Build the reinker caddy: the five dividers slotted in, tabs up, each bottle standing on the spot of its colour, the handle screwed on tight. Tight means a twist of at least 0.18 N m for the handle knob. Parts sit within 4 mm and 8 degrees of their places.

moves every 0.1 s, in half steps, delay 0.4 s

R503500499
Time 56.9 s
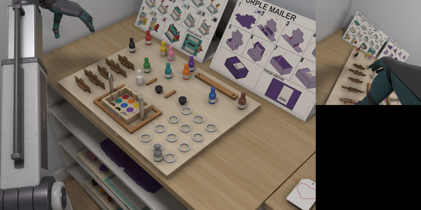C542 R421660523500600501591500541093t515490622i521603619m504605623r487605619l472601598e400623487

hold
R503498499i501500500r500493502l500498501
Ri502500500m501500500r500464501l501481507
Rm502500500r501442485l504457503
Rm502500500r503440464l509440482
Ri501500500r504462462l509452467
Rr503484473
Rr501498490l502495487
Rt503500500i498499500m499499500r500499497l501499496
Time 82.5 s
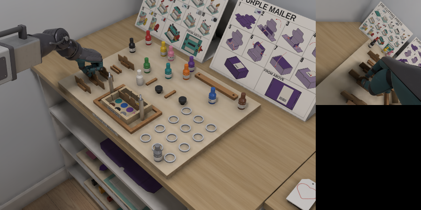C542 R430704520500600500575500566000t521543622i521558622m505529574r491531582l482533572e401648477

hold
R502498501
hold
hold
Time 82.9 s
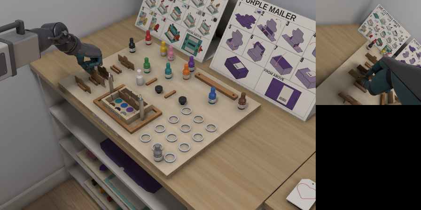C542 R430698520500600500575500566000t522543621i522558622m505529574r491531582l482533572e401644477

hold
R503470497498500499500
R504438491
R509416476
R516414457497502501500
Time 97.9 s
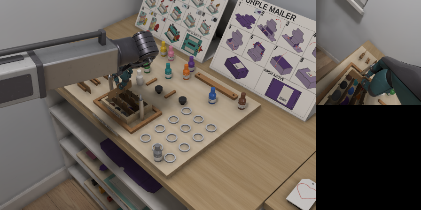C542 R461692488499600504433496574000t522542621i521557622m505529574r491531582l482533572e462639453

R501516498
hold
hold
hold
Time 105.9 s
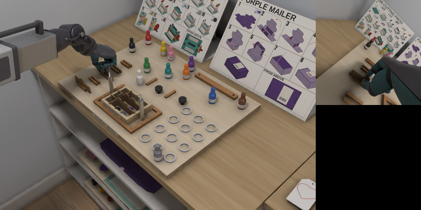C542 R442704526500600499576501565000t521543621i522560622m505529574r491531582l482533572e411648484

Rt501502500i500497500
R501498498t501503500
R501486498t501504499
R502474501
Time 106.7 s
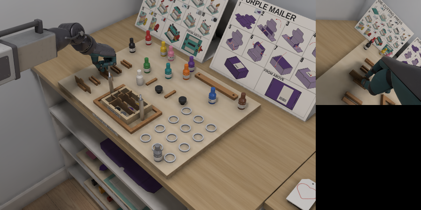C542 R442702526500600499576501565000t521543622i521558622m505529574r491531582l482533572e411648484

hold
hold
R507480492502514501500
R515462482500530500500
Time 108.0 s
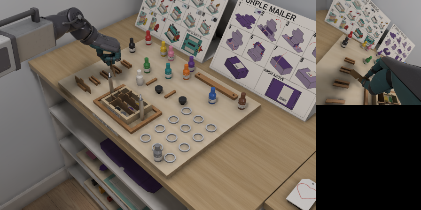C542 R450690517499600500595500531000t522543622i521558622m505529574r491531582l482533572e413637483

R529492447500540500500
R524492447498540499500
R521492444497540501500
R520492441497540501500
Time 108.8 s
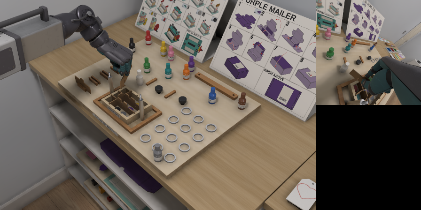C542 R463687495499600500596500473000t522543622i521558622m505529574r491531582l482533572e421634478

R513514449498538499500
R508526462498534499500
R505534481499524502500
R504524491499514502500
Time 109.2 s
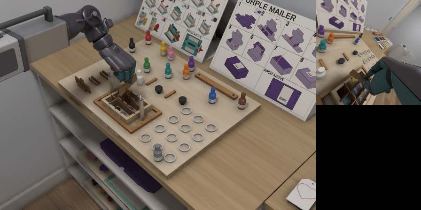C542 R466685483499600500585501447000t522543622i521558622m505529574r491531582l482533572e426632475

R503510497
hold
hold
R504502500
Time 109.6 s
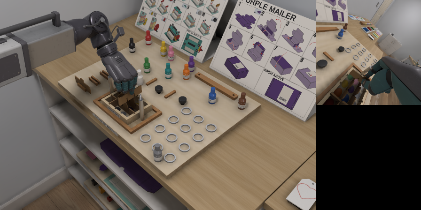C542 R467690475499600500569501428000t522543622i521558622m505529574r491531582l482533572e430637473

R504508500
R504518500
R503526499
R503528499
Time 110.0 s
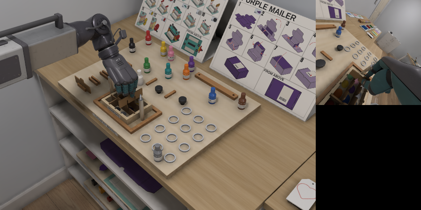C542 R468691475499600500568500426000t522543622i521558622m505529574r491531582l482533572e431638474

R503526499
R503516499
hold
hold
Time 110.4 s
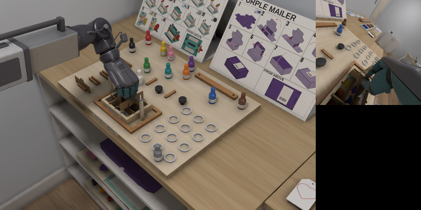C542 R468695475499600500568500426000t522543622i521558622m505529574r491531582l482533572e431640474

hold
hold
R503486499
R503472499
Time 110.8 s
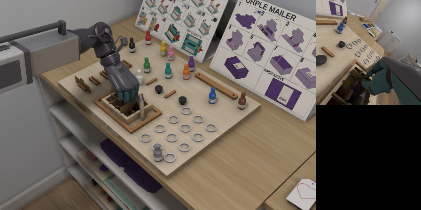C542 R468698475499600500568500427000t521543622i521558622m505529574r491531582l482533572e431643474

R501466498
R501470498
R503484499
R503494499
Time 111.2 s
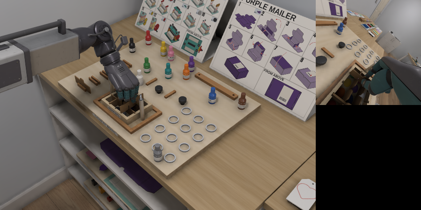C542 R468696475499600500568500427000t522543622i521558622m505529574r491531582l482533572e431643474

hold
hold
R503502499
R503506499498502499500
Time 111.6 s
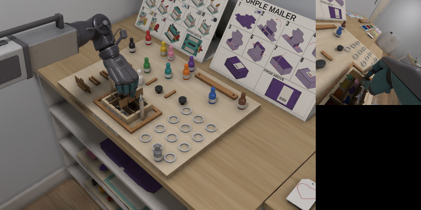C542 R468691475499600500568501427000t522543622i521558622m505529574r491531582l482533572e431638474

R503516499
R503524499
R503528499
R503526499
R503516499
hold
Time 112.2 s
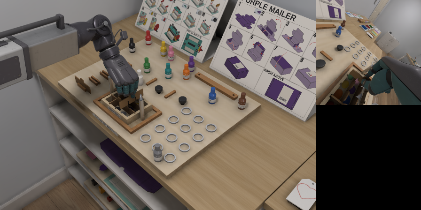C542 R468693475499600499567500426000t522543622i521558622m505529574r491531582l482533572e431639475

hold
hold
R501510498
R501520498
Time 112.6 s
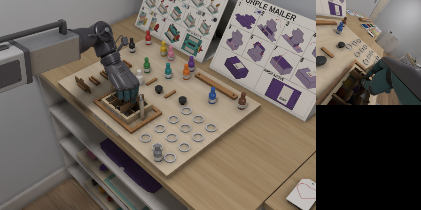C542 R468698475499600499567500426000t522543622i521558622m505529574r491531582l482533572e432643475

R501524498501498498500
R503522499
R503514499
hold
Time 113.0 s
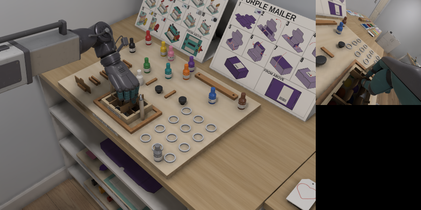C542 R468698475499600499567500426000t522543622i521558622m505529574r491531582l482533572e432644475

R501500498
hold
Rt502494500i500503500
Rt503494500
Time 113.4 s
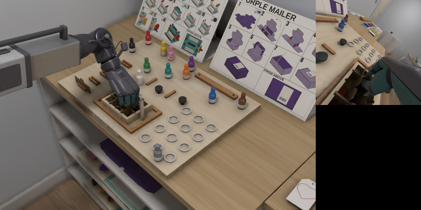C542 R468703475500600499568499427000t522543622i521558622m505529574r491531582l482533572e431648475

Rt504494500i499503501
Rt500495500i500503500
Rt497497501i500503501
hold
Ri500503501
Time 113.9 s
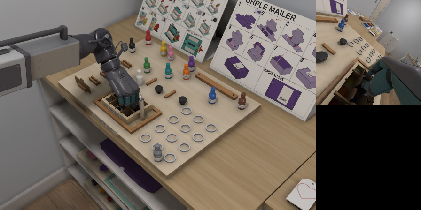C542 R468703475500600499568499427000t523539622i521560622m505529574r491531582l482533572e431648475

Rt498500500
Rt499500500i500503501
hold
Ri500502500
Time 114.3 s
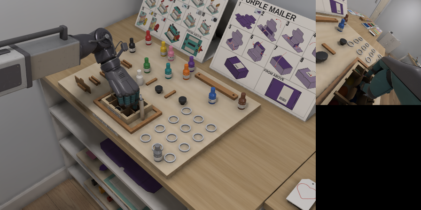C542 R468703475500600499568499427000t522535622i521563623m505529574r491531582l482533572e431648475

hold
hold
hold
hold
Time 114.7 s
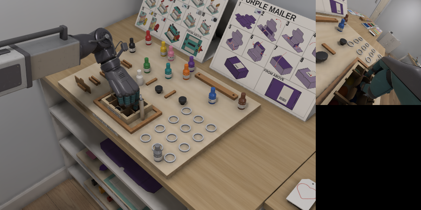C542 R468703475500600499568499427000t521535622i521566623m505529574r491531582l482533572e431648475

hold
hold
hold
hold
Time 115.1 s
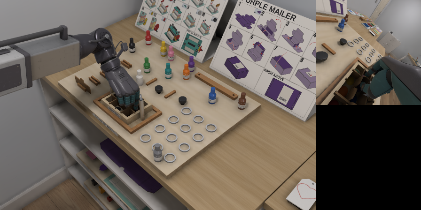C542 R468703475500600499568499427000t521534623i521567623m505529574r491531582l482533572e431648475

R503496499
R501478498502496501500
R497458501502490501500
R485456505500480500500
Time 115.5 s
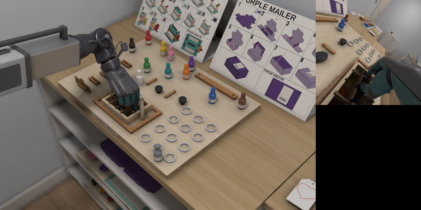C542 R468703475500600499568499427000t521534623i521567623m505529574r491531582l482533572e431648475

R472464511500468500500
R462482516500462500500
R456494520500462500500
R456502520500462500500
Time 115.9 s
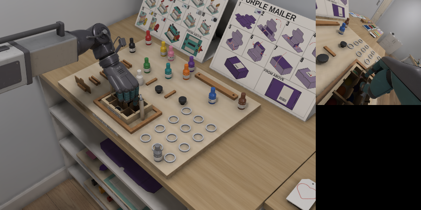C542 R467697476500600500571500430000t521534623i521567623m505529574r491531582l482533572e430644473

R454502519502460501500
R454502519502460501500
R455502522502462501500
R458504525502462501500
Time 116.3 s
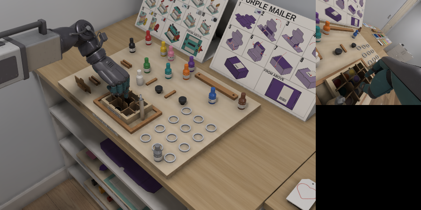C542 R459694479500600499587499451000t521534623i521567623m505529574r491531582l482533572e420640470

R458504527500462500500
R459502529500462500500
R461502530501460503500
R464502533501462503500
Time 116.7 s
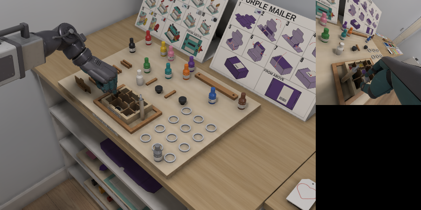C542 R449694484501600500598499478000t521534623i521567623m505529574r491531582l482533572e408640466

R466502534502462501500
R467502537502462501500
R469502537502460501500
R470504540502462501500
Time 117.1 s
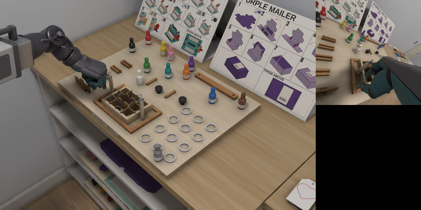C542 R440695490500600499600500507000t521534623i521567623m505529574r491531582l482533572e401640464

R472504541501462503500
R472502541501462503500
R472502539502462501500
R476506534502468501500
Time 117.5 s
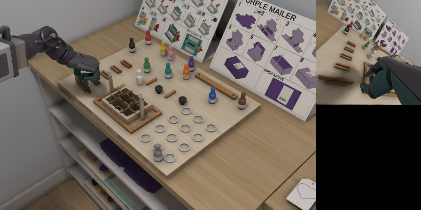C542 R432695499501600500594499535000t521534623i521567623m505529574r491531582l482533572e396641464

R481508527500476500500
R490506515500486500500
hold
hold
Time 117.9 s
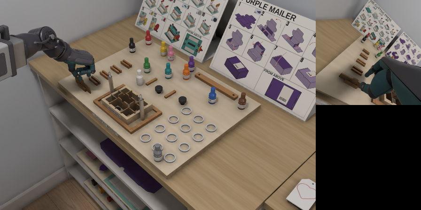C542 R426696507501600500581499559000t521534623i521567623m505529574r491531582l482533572e394641466

hold
R501514498501500503500
R499526497
R499528497
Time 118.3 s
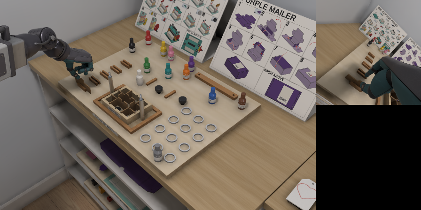C542 R424697510501600500576499566000t521534623i521567623m505529574r491531582l482533572e394642467

R501524498
R503514499
hold
hold
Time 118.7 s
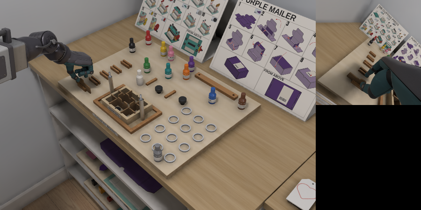C542 R423701510500600500576500566000t521534623i521567623m505529574r491531582l482533572e394644467

Rt500509499i500497500
Rt500509498i501495499
hold
Ri500497500
Ri500497500
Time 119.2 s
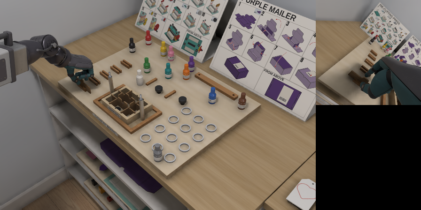C542 R423703510500600501576500566000t521535623i521567623m505529574r491531582l482533572e394647467

hold
Ri500497499
Ri499496499
hold
